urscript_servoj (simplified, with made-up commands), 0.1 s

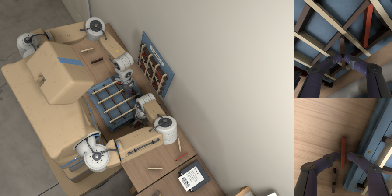R joints 91 14 -122 102 -59 -6 73, 337 -160 892, 0 0 -100, -23 97 0, 15, tips 0 -16 146, 0 15 146. L joints 85 -1 -108 82 -62 -8 36, 383 13 914, 10 -16 -98, 73 68 -3, 2, tips 0 10 145, 0 -8 146. Torso joints 601. Base. Camera -19 -474 2444, 28 25 -93, 83 -55 10
right: servoj([1.5925, 0.2478, -2.1284, 1.7875, -1.0217, -0.1040, 1.2737])
right: rq_move(225)
right: set_thumb([0.000, -0.016, 0.146])
right: set_index([0.000, 0.015, 0.146])
left: servoj([1.4852, -0.0262, -1.8818, 1.4266, -1.0839, -0.1359, 0.6257])
left: rq_move(252)
left: set_thumb([0.000, 0.010, 0.145])
left: set_index([0.000, -0.008, 0.146])
set_torso([0.601])
set_base([0.000, 0.000, 0.0000])

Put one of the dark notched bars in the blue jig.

right: servoj([1.5810, 0.2428, -2.1321, 1.7751, -1.0158, -0.1105, 1.2675])
right: set_thumb([0.000, -0.015, 0.146])
left: servoj([1.4784, -0.0491, -1.8893, 1.3739, -1.0910, -0.1050, 0.6052])
left: rq_move(255)
left: set_thumb([0.000, -0.009, 0.135])
left: set_index([0.000, 0.021, 0.128])
set_base([0.000, 0.000, 0.0001])
